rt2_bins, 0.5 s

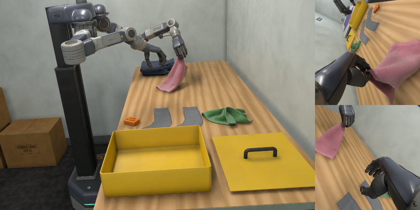R 433 -216 251, 15 8 -98, 86 49 17, 41, tips 14 19 124, 21 75 125, 4 75 125, -13 76 122, -28 77 110. L 590 149 195, 33 -4 -94, 14 99 0, 0, tips 17 -45 122, 22 -58 125, 4 -56 123, -13 -54 121, -28 -55 109. Base. Camera 484 -1746 639, -4 93 -38, 100 1 -8

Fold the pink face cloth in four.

0 128 128 128 128 128 128 145 128 128 128 128 128 128 128 128 128 128 128 128 128 128 128 117 125 187 129 138 134 255 128 128 128 128 128 128 128 128 128 128 128 128 128 128 128 128 128 128
